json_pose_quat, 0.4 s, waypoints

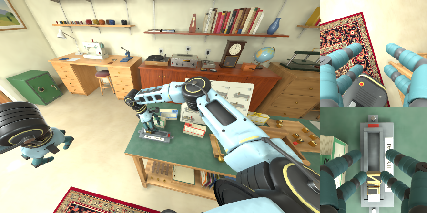R 503 -210 80, -31 -36 -88, -77 64 0, 32, tips 19 -24 131, 19 24 131, -19 17 131, -19 -18 131. L 477 196 220, 39 26 -88, 55 -84 0, 32, tips 19 24 131, 19 -24 131, -19 -24 131, -19 24 131. Base. Head -29 40. Camera 130 -40 580, 67 -37 -64, -48 -88 0
{"right": {"position": [0.503, -0.210, 0.080], "rotation": [0.223, 0.411, -0.878, 0.103], "gripper": 0.032, "thumb": [0.019, -0.024, 0.131], "index": [0.019, 0.024, 0.131], "middle": [-0.019, 0.017, 0.131], "ring": [-0.019, -0.018, 0.131]}, "left": {"position": [0.477, 0.196, 0.220], "rotation": [0.071, -0.929, -0.278, -0.232], "gripper": 0.032, "thumb": [0.019, 0.024, 0.131], "index": [0.019, -0.024, 0.131], "middle": [-0.019, -0.024, 0.131], "ring": [-0.019, 0.024, 0.131]}, "base": [0.000, 0.000, 0.000], "head": [-0.498, 0.695]}

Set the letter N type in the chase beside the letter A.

{"right": {"position": [0.504, -0.209, 0.077], "rotation": [0.219, 0.412, -0.878, 0.104], "thumb": [0.019, -0.025, 0.131], "index": [0.019, 0.024, 0.130], "middle": [-0.019, 0.003, 0.126], "ring": [-0.019, -0.003, 0.126]}, "left": {"position": [0.476, 0.196, 0.220]}}
